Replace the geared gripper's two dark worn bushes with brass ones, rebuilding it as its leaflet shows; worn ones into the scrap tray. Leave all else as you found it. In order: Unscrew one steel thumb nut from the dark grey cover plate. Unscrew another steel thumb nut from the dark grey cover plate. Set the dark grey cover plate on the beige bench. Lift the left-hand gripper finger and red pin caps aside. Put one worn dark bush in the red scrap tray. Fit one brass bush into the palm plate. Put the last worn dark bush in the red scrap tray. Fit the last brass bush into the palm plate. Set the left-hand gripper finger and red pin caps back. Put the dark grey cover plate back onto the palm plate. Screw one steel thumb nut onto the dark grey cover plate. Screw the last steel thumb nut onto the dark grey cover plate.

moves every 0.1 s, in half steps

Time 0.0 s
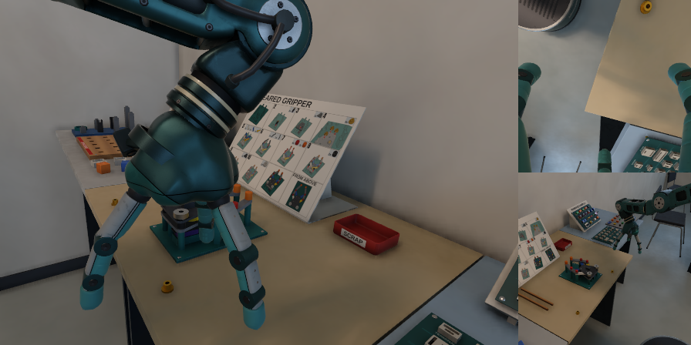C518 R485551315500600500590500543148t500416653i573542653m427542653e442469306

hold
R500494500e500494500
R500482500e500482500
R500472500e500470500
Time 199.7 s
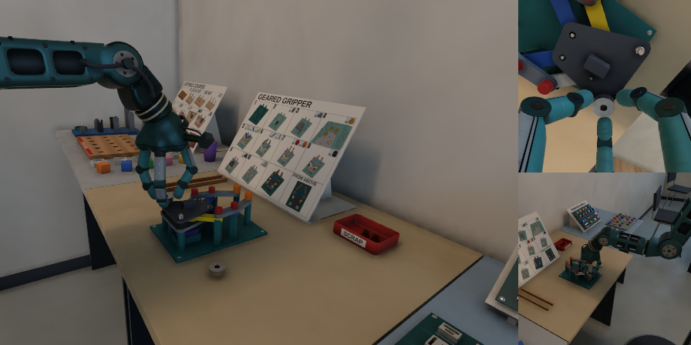C518 R459560386501600501421501439031t500476652i521512653m479512652e400497326

R500500500500500500500
hold
Rt500502500i497498499m502499500
R500500500500502500500t500504501i495497500m504498501
R500500500500504500500m504498500
R500500500500504500500t500502500i496498500m505497500
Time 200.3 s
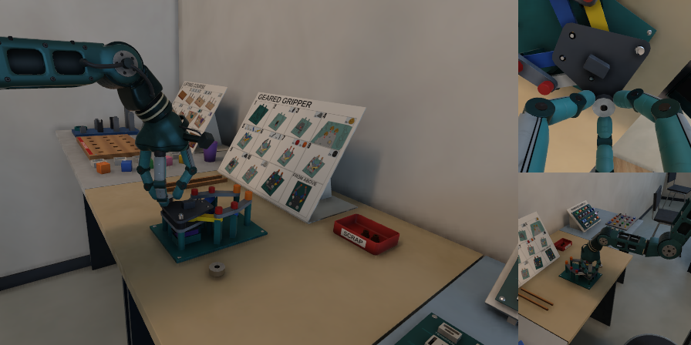C518 R459560386501600501420501440025t500479653i517510653m482511653e400497326

R500500500500504500500t500502499i498499499m502499499
R500500500500504500500t500508496i491495495m509495495
R500500500500512500500t500514494i485491491m516491491
R500500500499544502500t500517492i481489489m519489489
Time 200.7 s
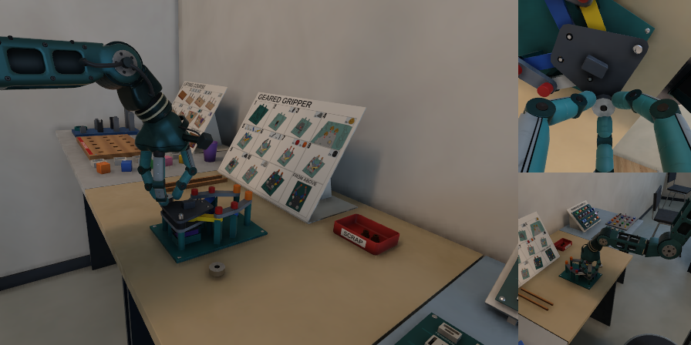C518 R459560386501600501417501444022t500480652i516509652m483510652e400497327

R499500502499578502500t500516493i482490490
R499500502500596500500
R499500502500604500500
R500500500500608500500
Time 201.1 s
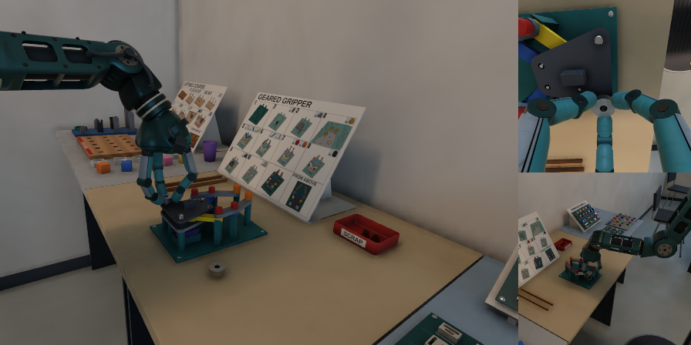C518 R459561386500600501400500505021t500481652i515509651m483510652e402495333

R500500500500610500500
R500498500500610500500
R500498500500610500500
R500500500501608503500
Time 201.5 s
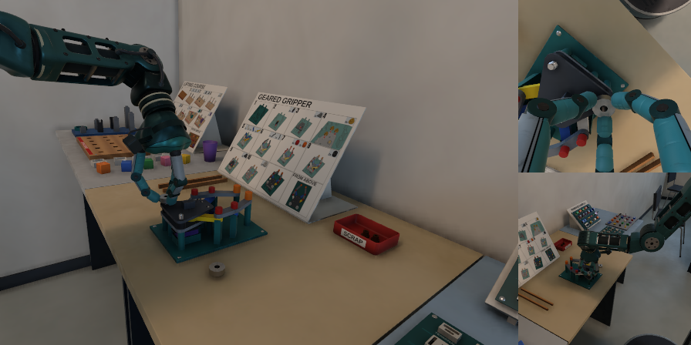C518 R459561386501600501434500575021t500481652i515509652m483510652e410489345

R500500500501608503500
R500498500501608503500
R501498498499608502500
R501500498500608500500
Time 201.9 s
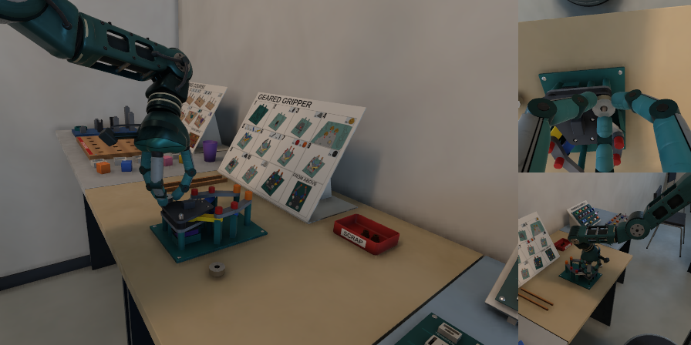C518 R459561386501600501497499600021t500481652i515509652m483510652e421479355

R501498498500610500500
R501498498502610501500
R501500498503608502500
R501500498502608501500
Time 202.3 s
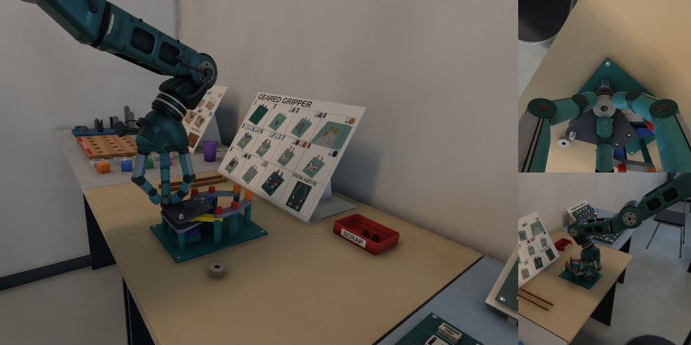C518 R459561386501600500576499565021t500481652i516509652m483510652e430473355

R501500498502610501500
R501500498502610501500
R499500497503608499500
R499500497503608499500
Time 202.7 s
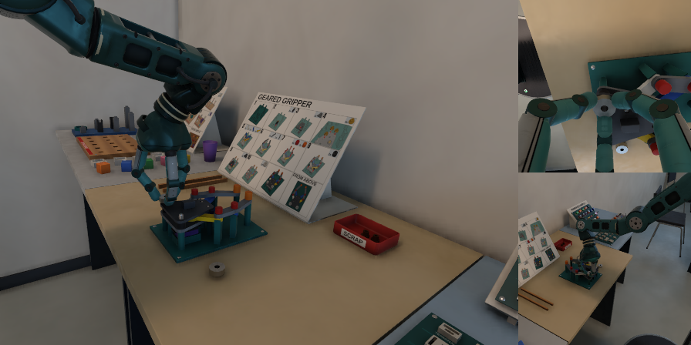C518 R459560386501600500600499491021t500482652i516509652m483510652e428481345

R499500497503610499500
R499500497503610499500
R498502499501610498500
R498500499501610498500
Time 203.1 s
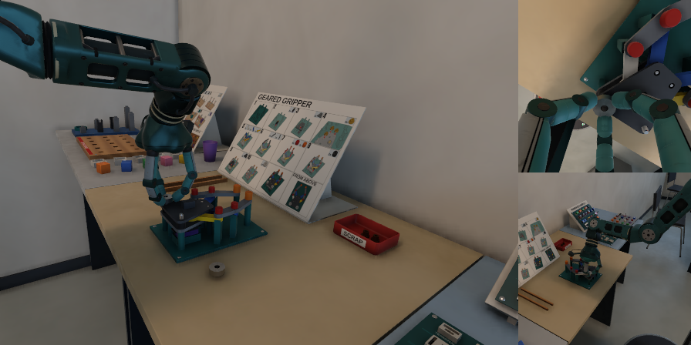C518 R459561386500600500564500423021t500481652i516509652m484509652e418490335

R498500499501610498500
R498500499502610497500
R498500499502608497500
R498500499502604497500
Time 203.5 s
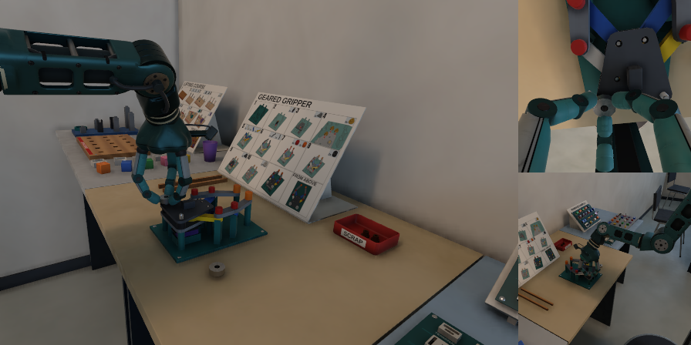C518 R459561386499600500490500401021t500481652i516509652m484509652e406496328

R498500499501600498500
R498498499502576497500
R500498500501538496500
hold
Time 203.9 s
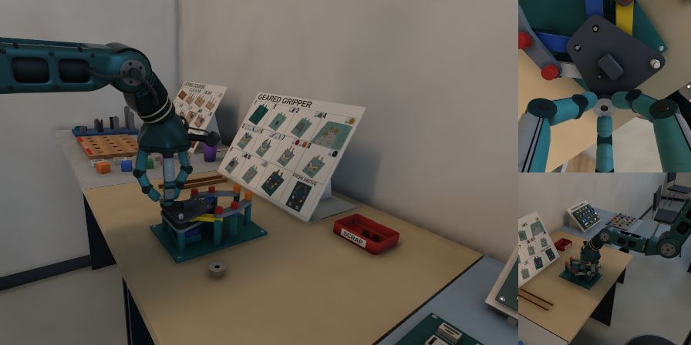C518 R459561386500600501441501420021t500481652i516509652m484509652e401497326

hold
hold
R498498499t500507497i490495496m510495496
R498496499500498500500t500501500i499500500m501500500
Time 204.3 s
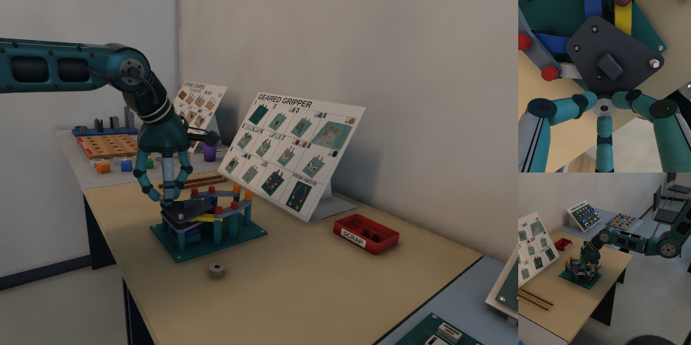C518 R459561386501600501440501420021t500481652i516509652m484510652e401497326

R498494499500496500500t500499500i501500500m499500500
R500492500500490500500t500499499i501501499m499501499
R500494500500460500500t500499499i501501499m498501499
R500496500500424500500t500498500i502501500m498501500
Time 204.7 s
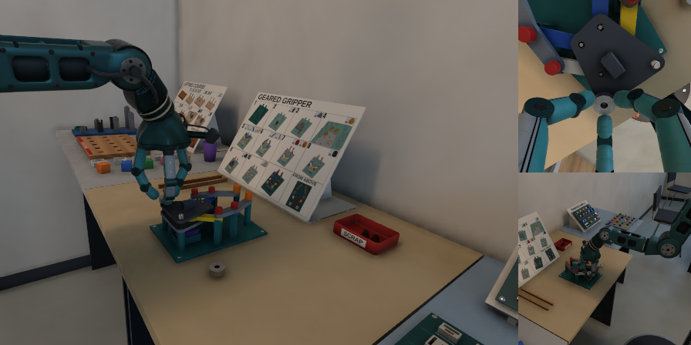C518 R459560386500600500446501416025t500478652i518510652m482510652e402497326

R501500498498402499500t500498500i502501500m498501500
R503500499501396498500i502501500
R503500502501392498500m499501500
R502500501500392500500i501501500
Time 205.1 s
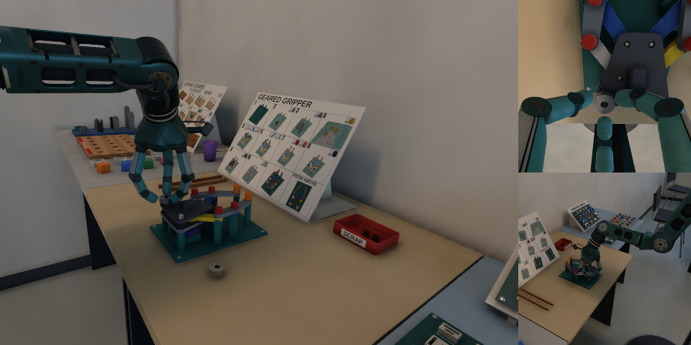C518 R459560386501600501513500401030t500476652i520511652m480511652e410494329

R502498501499392502500
R503498499500392500500t500499500
R502500501498392499500
R500500500498394499500
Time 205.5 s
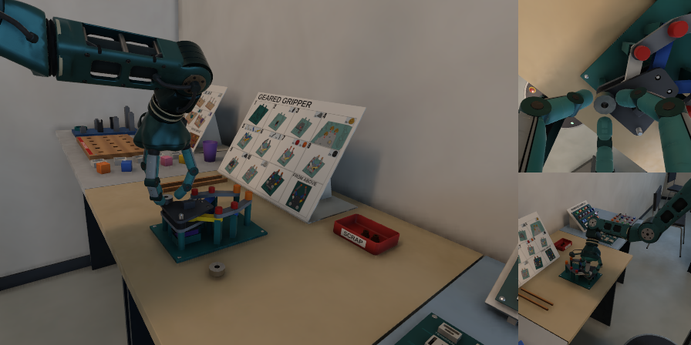C518 R459560386501600501585499448031t500476652i521512652m480512652e422488338

R500498500497394501500
R500500500497394501500
R501500503498392499500
R499498502498392499500
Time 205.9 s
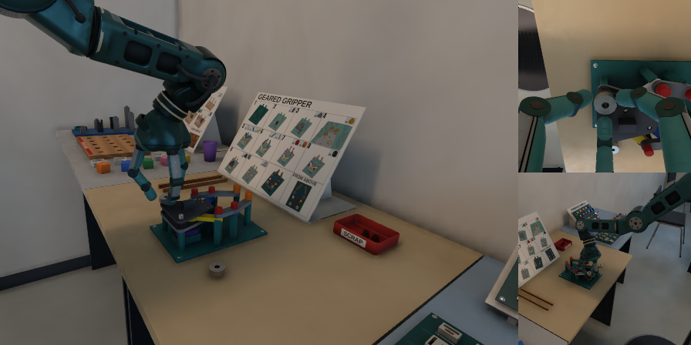C518 R459560386501600501597499523031t500475652i521512652m480512652e429478349

R499498502498392499500
R500498500498394499500
R500500500498394499500
R499500502498392499500
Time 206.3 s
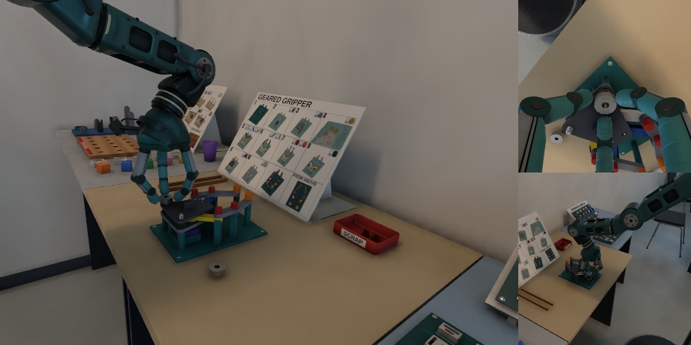C518 R459560386501600501553499585031t500475652i521512652m480512652e427475356

R499500502498392499500
R498500499498392499500
R498500499498394499500
R498500499499394497500
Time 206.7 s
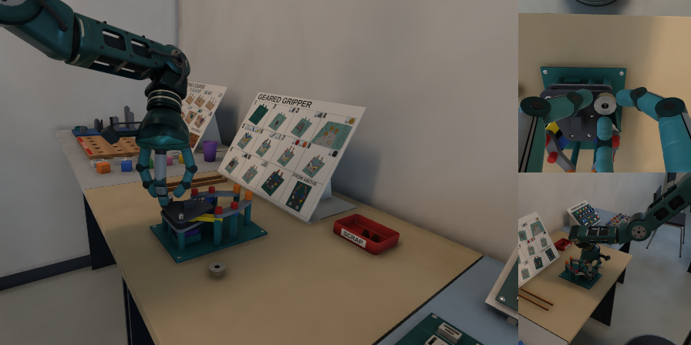C518 R459559386500600501477499597031t500475652i521512652m480512652e417483352

R498500499499392497500
R498502499498392499500
R500502500500394500500
R498500499501394498500
